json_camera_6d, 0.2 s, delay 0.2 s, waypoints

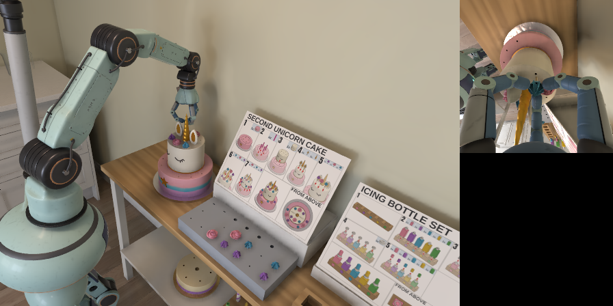R -176 -123 1341, -7 90 44, 100 7 1, 23, tips 0 -20 131, 16 10 131, -16 10 132. Base. Camera 845, 8 -84 -54
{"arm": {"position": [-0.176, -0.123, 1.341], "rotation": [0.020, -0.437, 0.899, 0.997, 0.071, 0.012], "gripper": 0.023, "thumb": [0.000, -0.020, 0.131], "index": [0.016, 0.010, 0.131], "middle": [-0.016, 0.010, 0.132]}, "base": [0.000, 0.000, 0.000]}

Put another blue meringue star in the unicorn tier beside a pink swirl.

{"arm": {"position": [-0.177, -0.121, 1.343], "rotation": [0.020, -0.441, 0.897, 0.997, 0.071, 0.012], "gripper": 0.008, "thumb": [0.000, -0.018, 0.130], "index": [0.014, 0.009, 0.130], "middle": [-0.014, 0.008, 0.130]}, "base": [0.000, 0.000, 0.000]}
